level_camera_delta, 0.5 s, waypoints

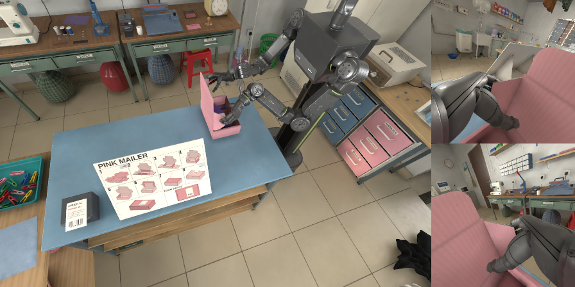R 10 775 866, -62 58 -53, -65 -1 76, 69, tips 12 1 105, 17 81 104, 4 84 104, -10 79 102, -23 75 92. L 77 775 669, -81 58 5, 6 0 100, 67, tips 13 -1 104, 18 -81 104, 4 -81 104, -11 -79 102, -23 -76 91. Base. Camera 1777, 5 84 54, 100 -6 0

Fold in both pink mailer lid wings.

R508497514500500500498t500499500i501498501m500496501r500500500l500505498 L511496485500506500499t500500500i500502501m500502500r501499500l500496499
